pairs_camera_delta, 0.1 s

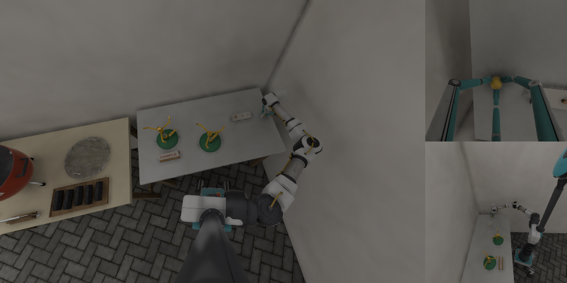R 421 -222 1160, 5 23 97, -98 -19 9, 23, tips 0 -18 199, 16 9 199, -16 10 199. Base. Camera 1029, -1 -36 -93

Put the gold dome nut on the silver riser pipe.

position x=-18 y=-6 z=-41 rotation rx=+5.9 ry=+0.0 rz=-2.7 grip=-15 thumb thumb_x=+0 thumb_y=+7 thumb_z=-2 index index_x=-12 index_y=-6 index_z=-4 middle middle_x=+11 middle_y=-6 middle_z=-3 | base forward=+0 left=+0 turn_left=+0.0
